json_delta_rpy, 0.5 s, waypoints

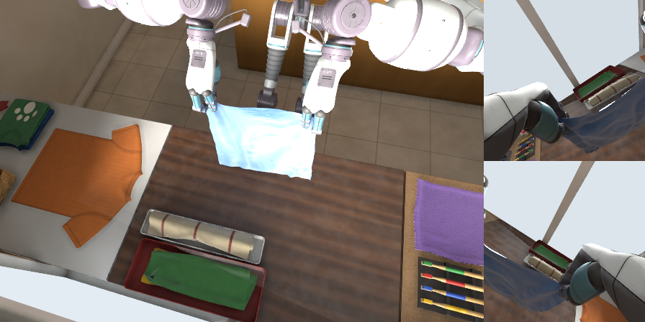R 651 -135 1156, 4 1 -100, 100 0 4, 0, tips 20 50 153, 30 62 155, 6 61 154. L 649 132 1155, 4 0 -100, -100 -1 -4, 0, tips 19 -54 152, 32 -62 155, 6 -64 154. Base. Camera 1101 118 1812, -42 -17 -89, -26 96 -7

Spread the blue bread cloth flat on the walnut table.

{"right": {"position": {"x": -49.1, "y": -4.1, "z": -15.6}, "rotation": {"roll": -0.1, "pitch": 8.1, "yaw": -0.1}, "thumb": {"thumb_x": 5.3, "thumb_y": 29.2, "thumb_z": -12.6}, "index": {"index_x": -0.8, "index_y": -20.1, "index_z": -9.5}, "middle": {"middle_x": 1.0, "middle_y": -9.5, "middle_z": -5.2}}, "left": {"position": {"x": -48.7, "y": 3.8, "z": -16.7}, "rotation": {"roll": 0.0, "pitch": 7.6, "yaw": 0.1}, "thumb": {"thumb_x": 6.8, "thumb_y": -26.1, "thumb_z": -12.1}, "index": {"index_x": -3.5, "index_y": 19.7, "index_z": -9.4}, "middle": {"middle_x": 0.8, "middle_y": 10.0, "middle_z": -4.9}}}
